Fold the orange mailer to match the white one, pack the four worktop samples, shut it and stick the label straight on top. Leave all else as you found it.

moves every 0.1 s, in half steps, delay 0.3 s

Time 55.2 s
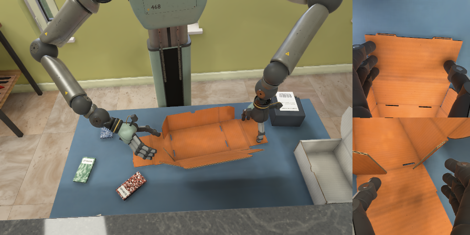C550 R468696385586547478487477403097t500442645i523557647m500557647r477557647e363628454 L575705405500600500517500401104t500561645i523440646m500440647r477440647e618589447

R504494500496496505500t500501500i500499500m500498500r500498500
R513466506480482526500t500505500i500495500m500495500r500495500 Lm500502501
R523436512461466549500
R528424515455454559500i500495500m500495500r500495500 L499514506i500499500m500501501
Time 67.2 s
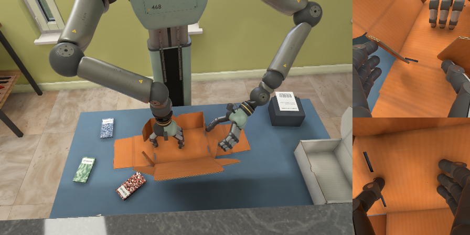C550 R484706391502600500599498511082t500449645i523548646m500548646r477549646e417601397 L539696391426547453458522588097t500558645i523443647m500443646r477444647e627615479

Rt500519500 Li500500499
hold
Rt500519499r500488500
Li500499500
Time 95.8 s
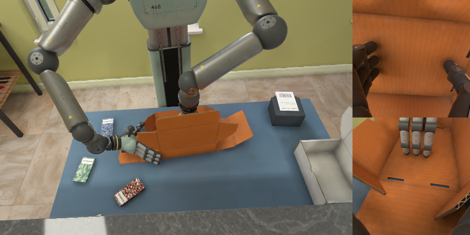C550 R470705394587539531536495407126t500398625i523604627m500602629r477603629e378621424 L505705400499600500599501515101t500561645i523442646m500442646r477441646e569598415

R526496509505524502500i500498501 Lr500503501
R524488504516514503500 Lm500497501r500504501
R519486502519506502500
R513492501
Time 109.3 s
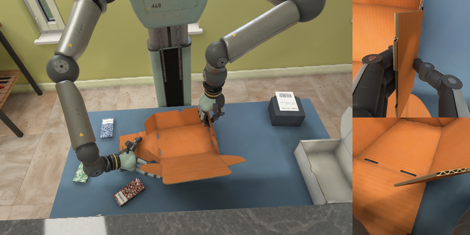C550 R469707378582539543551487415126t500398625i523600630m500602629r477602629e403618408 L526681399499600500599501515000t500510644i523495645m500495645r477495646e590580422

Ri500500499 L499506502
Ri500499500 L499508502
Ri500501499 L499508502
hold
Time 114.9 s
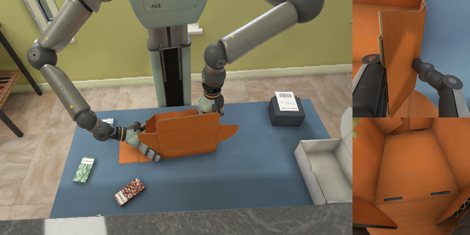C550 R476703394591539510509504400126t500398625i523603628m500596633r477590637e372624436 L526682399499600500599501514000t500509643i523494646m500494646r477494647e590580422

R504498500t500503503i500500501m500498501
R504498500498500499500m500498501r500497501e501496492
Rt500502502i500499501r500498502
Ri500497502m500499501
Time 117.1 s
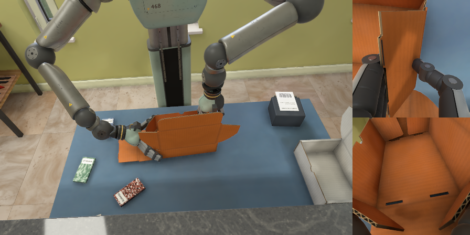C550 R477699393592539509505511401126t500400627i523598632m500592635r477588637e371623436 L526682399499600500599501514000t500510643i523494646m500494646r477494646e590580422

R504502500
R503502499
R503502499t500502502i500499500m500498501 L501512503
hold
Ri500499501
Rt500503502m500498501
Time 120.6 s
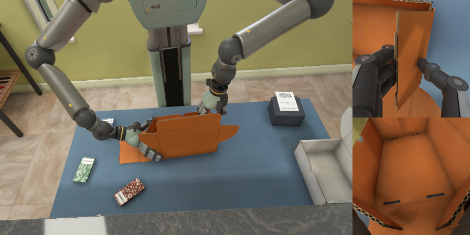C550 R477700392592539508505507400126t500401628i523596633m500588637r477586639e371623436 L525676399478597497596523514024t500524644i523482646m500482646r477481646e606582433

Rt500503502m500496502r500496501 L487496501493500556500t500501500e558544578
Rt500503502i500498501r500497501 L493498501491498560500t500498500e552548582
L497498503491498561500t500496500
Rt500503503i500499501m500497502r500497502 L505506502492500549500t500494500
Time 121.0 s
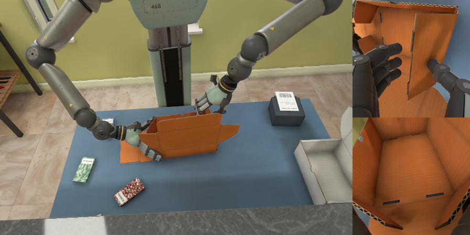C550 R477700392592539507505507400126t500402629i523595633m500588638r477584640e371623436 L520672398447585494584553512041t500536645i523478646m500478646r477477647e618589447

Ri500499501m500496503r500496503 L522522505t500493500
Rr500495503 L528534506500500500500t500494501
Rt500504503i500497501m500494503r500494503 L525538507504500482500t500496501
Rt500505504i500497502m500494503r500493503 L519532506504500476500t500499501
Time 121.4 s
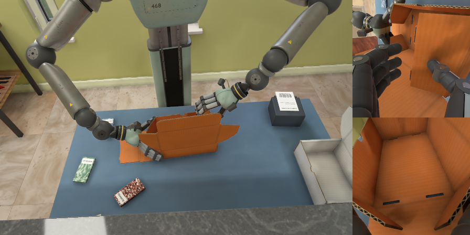C550 R477700392592539507505507400126t500403629i523594634m500587638r477584640e371623436 L521672398420559489558581508037t500531645i523477646m500477646r477477647e625597460

Rt500506504i500497502m500494503 L509518504t500503501
Rt500507505i500496502m500493504r500492504 Lt500506502
Rt500507505i500495502m500492504r500491504 Lt500508502
Rt500507505i500495502r500491504 Lt500510503
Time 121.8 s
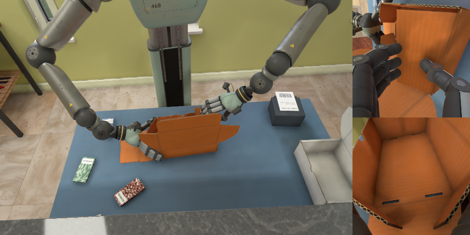C550 R477700392592539507505507400126t500404631i523591636m500585639r477582642e371623436 L526679399427567490567574510025t500520643i523477646m500477646r477477647e624596459

Ri500496502m500492504r500490504 L500504504t500511503
Rt500507505i500497502r500489505 Lt500513503
Rt500508505i500497502m500492504r500488505 Lt500514503
Rt500509505i500496502r500488505 Lt500514503
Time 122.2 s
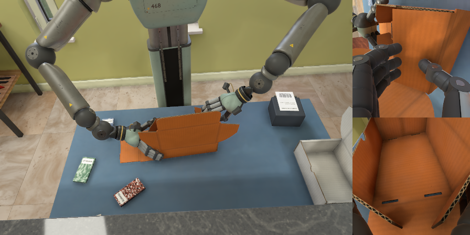C550 R477700392592539507505507400126t500407633i523587638m500583640r477580642e371623436 L526679399427567490567574510026t500521644i523477646m500477646r477477647e624596459

Rt500507504i500498501m500494503r500490504 Lt500514502
R506500507t500502501i500500499m500499500r500497501 Lt500514502
R505500509t500498499i500503499m500502499r500501500 Lt500514502
Ri500503498r500501499
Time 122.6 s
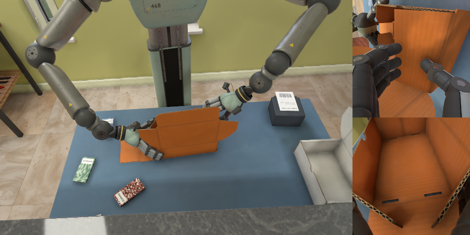C550 R477700392592539507505506400126t500408634i523583640m500581642r477580643e370623437 L526678399427567490567574509029t500524644i523477646m500477646r477477647e624596459

Rt500497498i500503498m500501499 Lt500513502
Rt500497498i500503498m500501499r500499500 Lt500513502
Rr500499500 Lt500513502
Rt500498498
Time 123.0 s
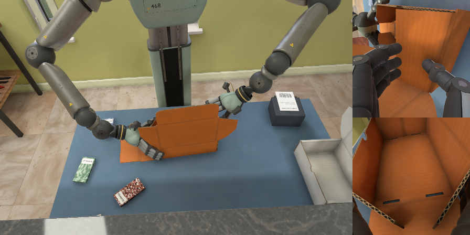C550 R477700393592539507505506400126t500407633i523586638m500584640r477583641e370623437 L526678399427567490567574509032t500527645i523477646m500477646r477477647e624596459

Lt500513502
L502508505502500495500
Rt500500501 L513510510507500470500
Rt500501501r500497502 L523510512509502449500t500516502i500496501m500496501r500496500e477464448
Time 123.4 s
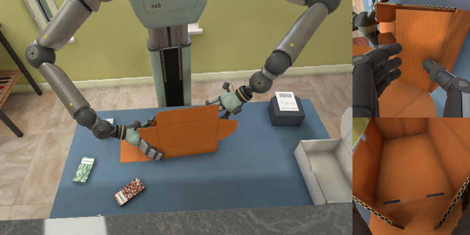C550 R477700393592539507505507400126t500404631i523588637m500585639r477584640e370623437 L526678399427567490567574509032t500527645i523477646m500477646r477477647e624596459

Rt500501501 L516514509t500519501i500492501m500492501r500493500e482476461
Rt500502501m500498501r500496502 L505514504500500496500t500504499i500491500m500491500r500490500
L502518505499500513500t500495499i500493500r500491500
L501516503497500516500t500491499i500494500m500495500r500493500
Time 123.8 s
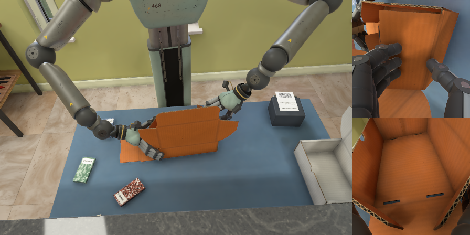C550 R477700393592539507505507400126t500403630i523588637m500586639r477584640e370623437 L529680400443582493581557511045t500538646i523476647m500476646r477475647e622591453

L501518503497500516500t500492499i500497500m500498500r500495500
Rt500502501 L497518501499500513500t500499499i500499500r500499500
Rm500498501r500496502 L495516502502500496500t500497499i500503500m500502500r500504500
L491512500503500479500t500499500i500501500m500501500r500502500
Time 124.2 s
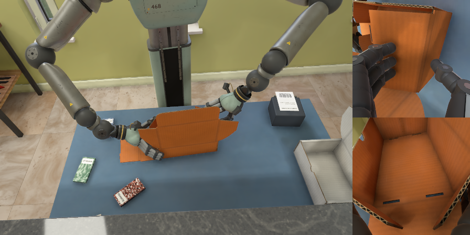C550 R477700393592539507505506400126t500404630i523588637m500585639r477583641e370623437 L530684400435576492575565510051t500536645i523467647m500467646r477465647e623595456

L489510500503500469500
Rt500501502 L491512500504500467500t500499500i500501500m500502500r500502500
L491512500504500467500t500498500m500501500
Rr500496502 L493512501505500469500t500494499i500503500m500503500r500503500
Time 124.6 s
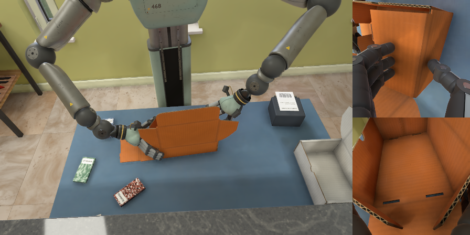C550 R477700393592539507505506400126t500405630i523588637m500585639r477583641e370623437 L528687400444582493581557512050t500535645i523468647m500467646r477467647e620595451

L495512502505500469500e451486442
Rt500503502 L497514503505500469500t500500501i500500501m500501500r500501500e444482438
L496516500503500473500t500502501i500499500e444490445
L496522500502500475500t500503501m500499500
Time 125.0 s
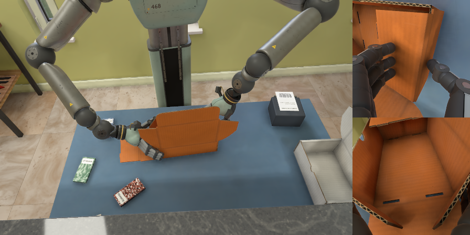C550 R477700393592539507505507400126t500404631i523588637m500585639r477582641e370623437 L527690400461592495591539513046t500532645i523469647m500469646r477468647e612593440

L497528501503500473500
Rt500502501 L497532501503500473500t500498500i500502500
L499534502503500477500t500496499m500502500r500502500
L503532503503500484500t500493499i500503500m500503500r500503500
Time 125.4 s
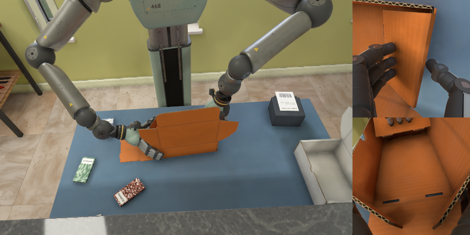C550 R477700393592539507505507400126t500405631i523588637m500585639r477582641e370623437 L526694400480598498597520514046t500533645i523469647m500469646r477469647e600592429

L507522505501500492500
L507512503500500496500t500495499i500503499m500503499r500504499
Rt500501500 L507506503t500495499i500504499m500504499r500505499
L507506503499500497500t500495499m500504500
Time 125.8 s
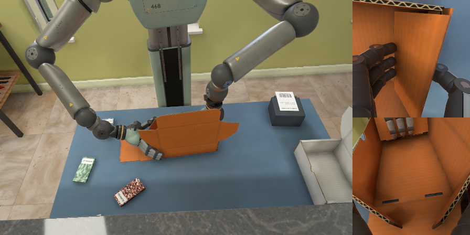C550 R477700393592539507505507400126t500405631i523588637m500585639r477582641e370623437 L526701400495600500599505514042t500529645i523471647m500470646r477470647e591594424

L507506503501500494500t500495499i500504500m500504500
L505506502501500492500t500494499i500504500m500504500r500504500
L505506502502500490500t500494499i500504500m500504500r500505500
Rt500500501r500498502 L505506502502500490500t500494499i500505500m500505500r500505500
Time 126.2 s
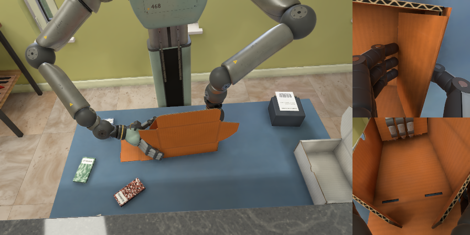C550 R477700393592539507505507400126t500405631i523588637m500584639r477582642e370623437 L528703400497600500599503514034t500525644i523474646m500473646r477473646e590595423

Rr500498501 L507504503501500498500t500493498i500505499m500506499r500506499
L507502503499500508500t500493498i500506499m500506499r500506499
Rm500500501r500499500 L507502503498500514500t500492498i500506499m500506499r500507499
Rm500501500 L507502503497500516500t500492498i500506499m500507499
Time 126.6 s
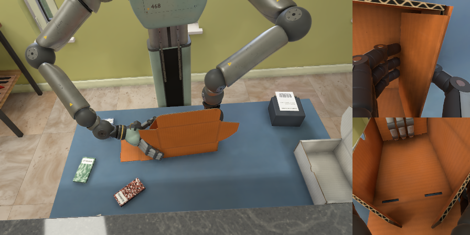C550 R477700393592539507505507400126t500405631i523588637m500584639r477582642e370623437 L528704400504600501599496514026t500520643i523477646m500477646r477476646e587595422

Rt500501500 L507500503497500523500t500492497i500507498m500507498r500508498
L507500503497500527500t500491497i500508498m500508498r500509498
L507500503496500524500t500490497i500508498m500509498
L505498504496500518500i500508498r500509498
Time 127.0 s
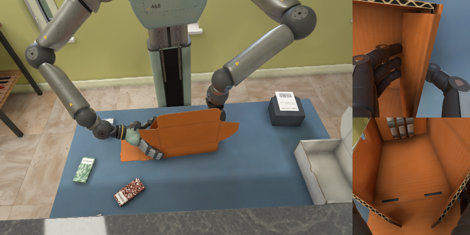C550 R477700393592539507505507400126t500405631i523588637m500585640r477582642e370623437 L530704400491600499599509514021t500517643i523479646m500479646r477478646e596596427

L505498504497500516500t500490497i500509497m500509497r500509497e527500523
Rr500500499 L504498502498500514500t500489497i500510497m500510497r500510497
Rt500499500 L502498501t500489496r500510497
Rr500501500 L500498500498500504500t500488496i500511497m500511496r500511496
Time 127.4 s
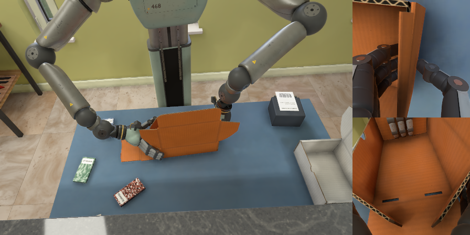C550 R477700393592539507505507400126t500405631i523588637m500585640r477581642e370623437 L530704400478597497596522514017t500515642i523481646m500481646r477480646e605597434

Rr500501500
Rt500501501m500500499r500501500 Lt500487495i500511496m500511496r500512496
Ri500502499m500505496r500505497
Ri500503498m500506496r500509494 Lt500485494i500512496m500512496r500512496
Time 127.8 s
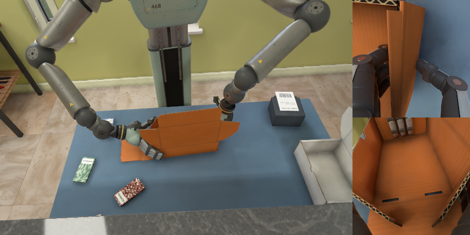C550 R477700393592539507505507400126t500404631i523588637m500585640r477582641e370623437 L531704400473596497595527513015t500514642i523482646m500482646r477481646e607597436

Rt500502501m500506496 L503498503
Rt500502502 L502498505
Ri500501499
Rt500501501r500501499 L501498503
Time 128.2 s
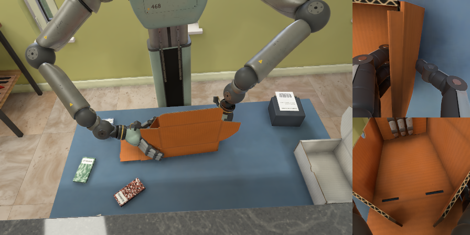C550 R477700393592539507505507400126t500405631i523590636m500589637r477588638e370623437 L531704400473596497595527513013t500513642i523483646m500483646r477483646e607597436

hold
hold
L499498502501500492500t500493498i500506498m500506498r500506498
L497498501502500481500t500501500i500501500m500501500r500500501
L494498499503500477500i500499500m500499500r500499500
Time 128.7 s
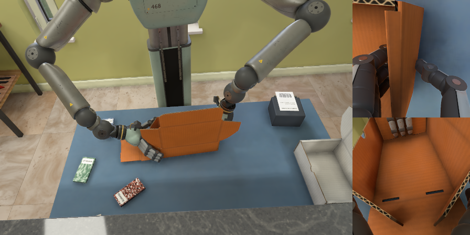C550 R477700393592539507505507400126t500406633i523591635m500591635r477591635e370623437 L531704401473596497595527513013t500513642i523483646m500483646r477483646e607597436

L496500500503500477500
L497502501503500477500t500499499i500499499m500499499r500499499
L497502501503500479500t500501501i500502500m500502500r500502500
Lt500493498i500507498m500507498r500507498
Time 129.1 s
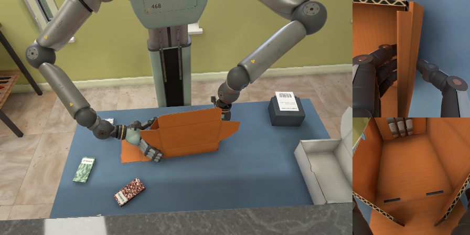C550 R477700393592539507505507400126t500407633i523591635m500591635r477592635e370623437 L530704401486599499598514514018t500517643i523482647m500482646r477481647e598596429

Lt500484494i500511497m500511497r500511497
L502498501498500504500t500480491i500511496m500511496r500511496
L501498503499500508500i500510497m500510497r500510497
L505498504497500516500t500484493i500510497m500510497r500510497
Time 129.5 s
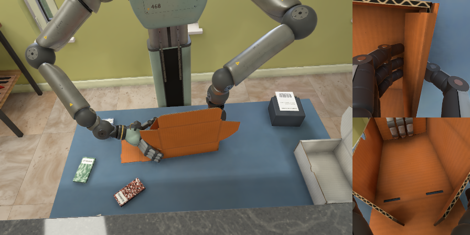C550 R477700393592539507505507400126t500407633i523591635m500591635r477592635e370623437 L530704400497600500599503514017t500517643i523483646m500483646r477483646e592596425

L507498505496500524500t500486494i500510497
L507498503496500524500t500486494i500511497m500510497r500510497
L505498502498500519500i500511496m500511496r500511496
L503498503497500516500
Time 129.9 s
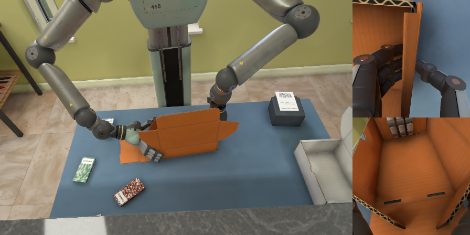C550 R477700393592539508505507400126t500406633i523591635m500591635r477592635e370623437 L530704400489599499598512514008t500511641i523485646m500486646r477486646e600597430

L501498503498500514500t500487494i500512495m500512495r500512495
hold
Rt500501501
L499498502499500502500
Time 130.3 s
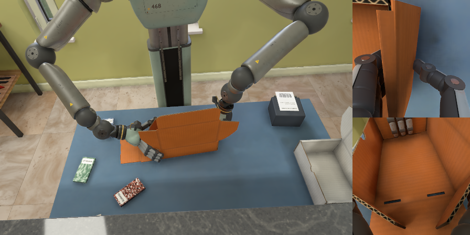C550 R477700393592539507505507400126t500406633i523591635m500591635r477592635e370623437 L531704401475597497596525514006t500510641i523486646m500486646r477486646e607598436

hold
Lt500489496m500511496r500511496
Lt500491497i500510496m500510496r500510496
Ri500501500 Lt500492498m500509497r500509497
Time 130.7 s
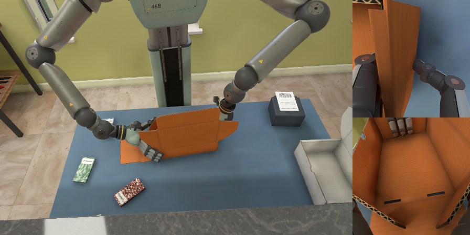C550 R477700393592539507505507400126t500406633i523591635m500591635r477592635e370623437 L531704401473596497595527514006t500510641i523486646m500486646r477486646e607598437

Lt500493498i500509497r500508497
Lm500508497
Lt500493498
Li500508497r500507497
Rt500499499i500501499m500502499r500502499 Lt500494498
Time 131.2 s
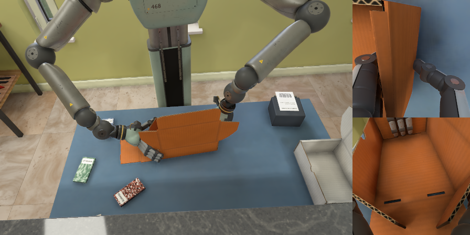C550 R477700393592539508505507400126t500406633i523592635m500591635r477592635e370623437 L531704401473596497595528514007t500511642i523486647m500486646r477486646e607598437

Rt500495496i500505497m500506497r500506497 Lm500507497
R499498502t500490491i500509494m500510494r500510494
Ri500509495m500509495
Rt500494494r500505496
Rt500498498i500503498
hold
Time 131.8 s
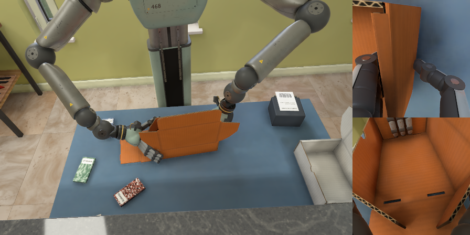C550 R477700393592539507505507400126t500401628i523597632m500598631r477599631e370623437 L531704401473596497595528514007t500511642i523486647m500486646r477486646e607598437

R499500502
R491498500
R456494496
R422490494
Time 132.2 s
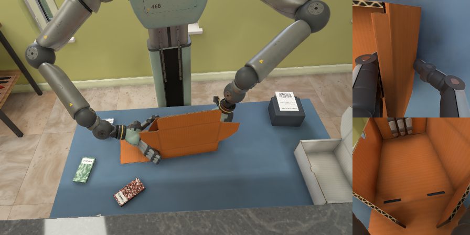C550 R477700393592539507505507400126t500397625i523602629m500602629r477600630e370623437 L531704401473596497595528514007t500511642i523486647m500486646r477486646e607598437

R432486516 Lt500494499
R463482540
R480482550
R484484547 Lt500494498
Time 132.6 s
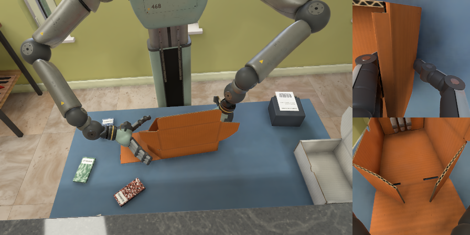C550 R465698393592539507505507400126t500397625i523602629m500602629r477600630e365618440 L531704401473596497595528514007t500511642i523486647m500486646r477486646e607598437

R491490531
L502498501
hold
hold
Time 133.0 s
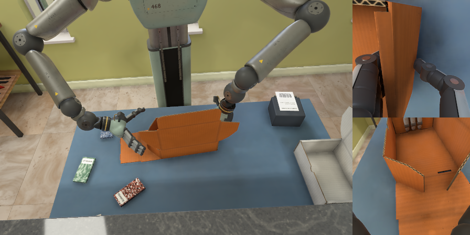C550 R461695402592539507505506400126t500397625i523602629m500602629r477600630e359614446 L531704401473596497595528514008t500511643i523486647m500486646r477486646e607598437

R501498503
hold
Rt500501501i500499501m500499501r500501500
Rt500507507i500492506m500492506r500495505
Rt500517514i500482513m500482513r500484512
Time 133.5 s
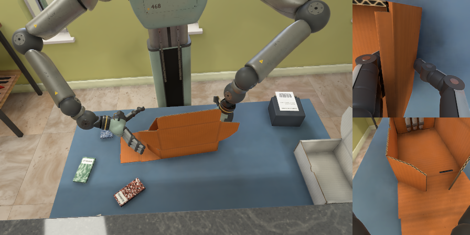C550 R461695402592539507505507400126t500397625i523602629m500602629r477600630e359614446 L531704401473596497595528514008t500511643i523486647m500486646r477486646e607598437

Rt500522517i500476516m500477515r500478514
Rt500522515i500480512m500479512r500478512
Ri500486507m500486507
hold
hold
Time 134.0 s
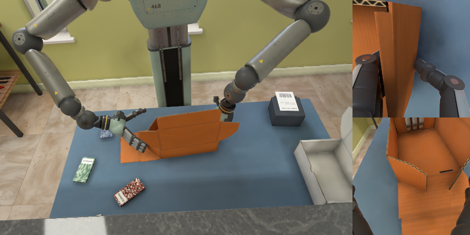C550 R461695402592539507505507400126t500412638i523584642m500584642r477585641e359614446 L531704401473596497595528514008t500511643i523486647m500486646r477486646e607598437

Rr500499501
hold
R501490503t500503500i500496500m500497500r500496500
R501466503t500506500i500492501m500493500r500492500
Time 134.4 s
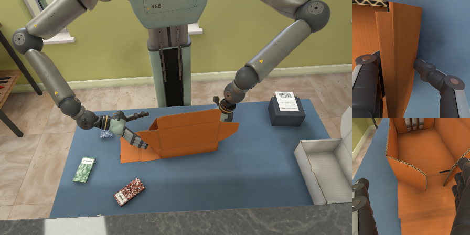C550 R461695402592539507505507400126t500424645i523575646m500575646r477574646e359614446 L531704401473596497595528514008t500511643i523486647m500486646r477486646e607598437

R505444502t500509500i500490500m500491500r500490500
R513440506t500511500i500490500m500489500r500490500
R525448509497502501500t500510500i500489500m500489500r500490500
R541466511495506502500t500508500i500489500m500489500r500489500
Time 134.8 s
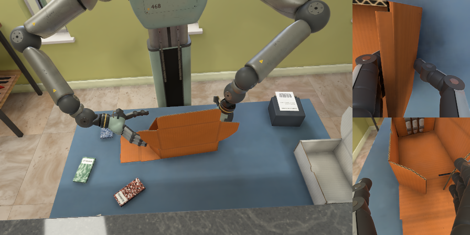C550 R461689402592539507505507400120t500430645i523567647m500568647r477567647e357610447 L531704401473596497595528514008t500511643i523486647m500486646r477486646e607598437

R552484516493510506500t500506499i500489500m500489500r500489500e501500498
R557492519489514506500t500506499i500489500m500489500r500488500
R557496520486516507500t500506499i500489500m500489500r500489500
R556498522486518507500t500508500i500495500m500495500r500495500
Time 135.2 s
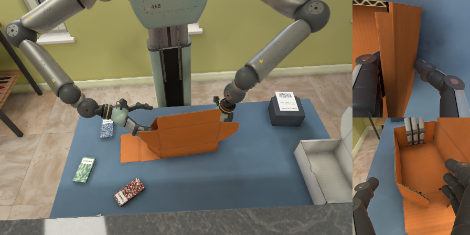C550 R469681404591541502501504400097t500440646i523554647m500554647r477554647e356608448 L531704401473596497595528514008t500511643i523486647m500486646r477486646e607598437

R555498520485518504500t500509500i500495500m500495500r500496500
R555498520485518504500t500510500
R556498522485518504500t500502500i500497500m500497500r500497500
R556498522485518504500t500499500i500499500m500499500r500499500
